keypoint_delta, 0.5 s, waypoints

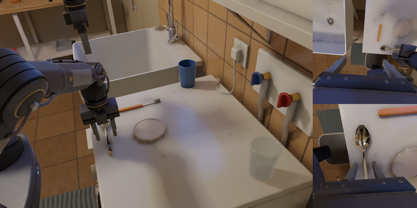R -216 562 621, 0 100 -1, 96 0 30, 45. L -272 335 836, 0 100 0, 29 0 -96, 110. Camera 587, -5 59 81, 100 9 0

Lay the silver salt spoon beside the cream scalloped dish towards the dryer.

R500507499543500514457500488 L500500500500500500500500501
